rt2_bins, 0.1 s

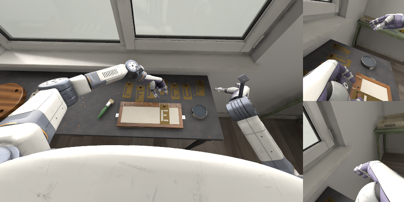R 498 -350 957, 74 20 -64, 26 -96 0, 96, tips 15 -12 123, 21 106 124, 4 106 125, -13 107 122, -28 104 102. L 486 -25 873, -65 -42 -63, -57 82 5, 21, tips 15 -21 124, 15 -73 126, 6 -43 74, -10 -40 66, -22 -39 59. Base. Head 4 60. Camera 116 5 1440, 50 4 -87, 7 -100 0

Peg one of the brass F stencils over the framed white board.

0 128 128 128 128 128 128 0 128 128 128 128 128 128 128 128 128 128 128 128 128 128 128 131 132 128 130 127 141 198 128 128 128 128 128 128 128 128 128 128 128 128 128 128 128 128 128 128 128 128
